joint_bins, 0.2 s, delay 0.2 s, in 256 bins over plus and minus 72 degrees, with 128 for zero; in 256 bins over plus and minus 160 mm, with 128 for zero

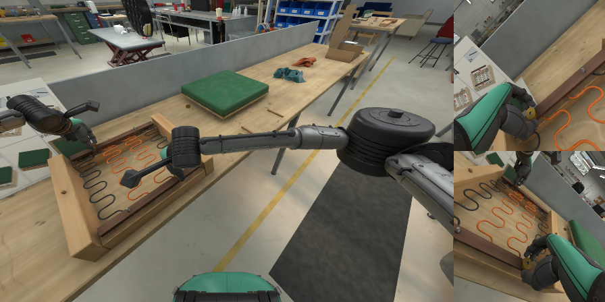R joints 91 13 -93 108 46 -69 64, 419 151 82, 3 1 -100, 78 62 3, 26, tips 14 26 123, 24 67 125, 6 67 125, -10 43 56, -22 42 51. L joints 109 80 -111 97 54 -61 68, 546 491 83, 1 2 -100, -79 -61 -2, 26, tips 14 -26 124, 24 -66 125, 6 -68 125, -10 -42 56, -22 -42 51. Torso joints 218. Base. Head 0 38. Camera 153 0 467, 68 0 -73, 0 -100 0

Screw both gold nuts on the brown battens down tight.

126 129 131 118 160 135 73 73 128 128 128 128 128 128 128 129 128 128 128 131 128 128 129 123 116 131 116 134 109 152 72 128 128 128 128 128 128 128 128 128 128 129 131 128 128 129 128 128 128 128 128 128
